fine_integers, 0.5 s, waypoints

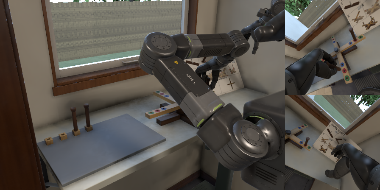R 442 -311 1183, 0 0 -100, 100 8 0, 58, tips 15 10 124, 21 83 125, 4 83 125, -12 83 122, -27 86 109. L 391 -22 1066, 0 0 -100, -99 -17 0, 9, tips 15 -33 125, 23 -55 126, 6 -59 125, -10 -41 61, -22 -40 55. Base. Camera -246 672 1406, 79 -48 -37, -52 -85 -1
44220,-31150,118258,21295,23034,7,5765,1514,1044,12435,2103,8307,12531,380,8310,12529,-1224,8344,12175,-2741,8604,10931,39101,-2156,106610,24012,-20252,-69,864,1469,-3321,12481,2345,-5503,12565,589,-5868,12536,-1032,-4085,6075,-2172,-4029,5533,0,0,0

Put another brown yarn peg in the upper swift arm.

44218,-31133,118263,21286,23027,-6,5762,1524,970,12440,2099,8359,12526,385,8378,12526,-1218,8320,12172,-2731,8602,10932,39090,-2187,104803,24012,-20249,-67,0,1427,-3836,12359,2348,-5392,12503,578,-5512,12382,-1048,-4100,6041,-2138,-4026,5536,-4,12,2
